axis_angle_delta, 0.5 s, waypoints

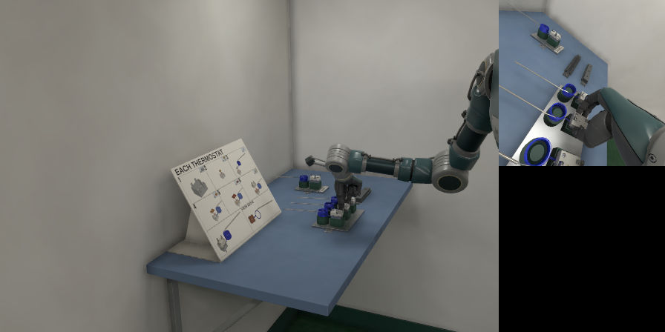R 429 -504 56, 2 -6 -100, -33 -94 5, 20, tips 14 27 124, 23 62 124, 7 63 123, -10 43 56, -22 42 51. Base. Camera 405 1097 642, 20 -94 -27, -98 -20 -5

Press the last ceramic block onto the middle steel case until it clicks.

position: 0.2 -0.2 -0.1; rotation: 0.98 0.22 0.00 0.1; gripper: 0.5; thumb: 0.4 3.2 -1.2; index: -0.2 -1.3 -0.4; middle: -0.1 -1.3 -0.4; ring: 0.0 0.0 0.0; little: 0.0 0.0 0.0
base: 0.0 0.0 0.0
